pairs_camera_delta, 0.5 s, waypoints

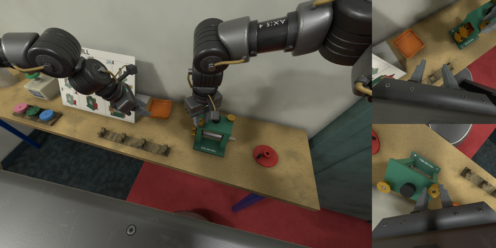R 54 -11 569, 0 59 81, -89 37 -27, 27. L -153 -56 580, 45 31 84, 48 71 -52, 41. Base. Head 12 54. Camera 1484, 0 -59 -81

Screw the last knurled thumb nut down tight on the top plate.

R: rotation rx=+0.0 ry=+38.9 rz=+54.0 grip=-27 | L: position x=+0 y=+0 z=+0 rotation rx=-0.2 ry=-0.5 rz=+0.3 | base forward=+0 left=+0 turn_left=+0.0
